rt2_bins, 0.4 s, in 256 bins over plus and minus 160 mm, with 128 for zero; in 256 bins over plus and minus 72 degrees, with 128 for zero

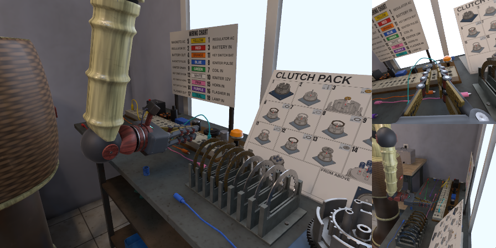R 512 -207 97, 98 13 -18, 9 -97 -25, 16. Camera 104 -704 330, 59 74 -31, 77 -63 -3

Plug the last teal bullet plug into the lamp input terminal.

0 111 145 147 168 157 167 215
